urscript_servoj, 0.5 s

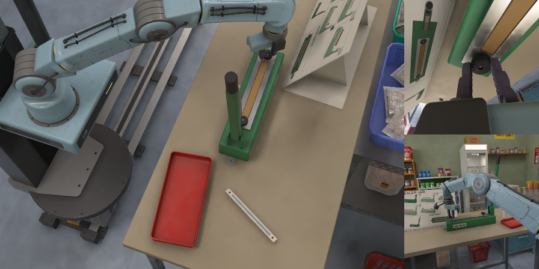R joints -24 57 9 45 -35 93 54, 670 316 92, 0 0 -100, -78 -63 0, 26. Torso joints 457. Base. Camera 823 -599 1329, -18 42 -89, 94 34 -3
servoj([-0.4249, 1.0034, 0.1516, 0.7843, -0.6165, 1.6268, 0.9356])
rq_move(161)
set_torso([0.457])
set_base([0.000, 0.000, 0.0000])

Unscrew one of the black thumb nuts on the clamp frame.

servoj([-0.3657, 0.9790, 0.3304, 0.8627, -0.7535, 1.5953, -0.0334])
rq_move(181)
set_base([0.000, 0.000, -0.0001])
